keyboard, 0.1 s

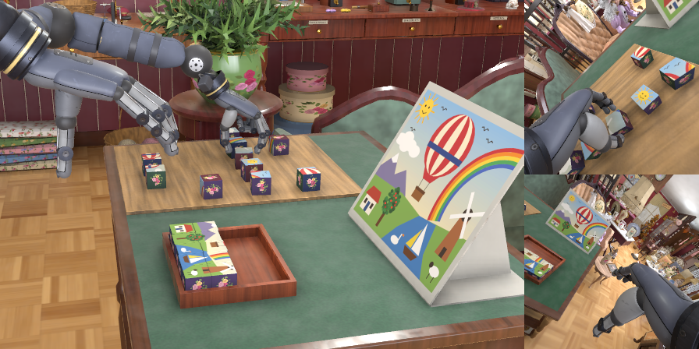R -159 265 773, 20 98 5, 95 -21 24, 96, tips 15 -12 123, 21 106 124, 4 106 125, -13 107 122, -28 104 102. L -35 524 1588, 0 100 0, -100 0 -9, 49, tips 15 -14 124, 24 -78 125, 6 -79 125, -10 -40 66, -22 -39 59. Camera 578, 1 35 94, 100 -2 0

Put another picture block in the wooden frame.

L> d1 f1 x8 thumb 0 -1 0 index 0 1 0
